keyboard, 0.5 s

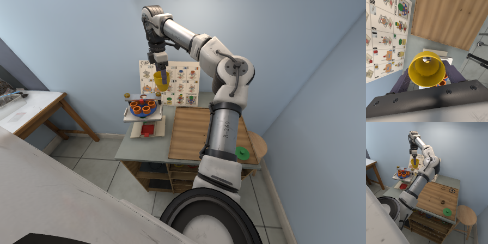R -105 298 565, 0 100 1, 41 1 -91, 77. Base. Camera 1400, 0 74 67, 100 0 0

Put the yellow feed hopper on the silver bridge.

> a93 r2 s12 q1 x8
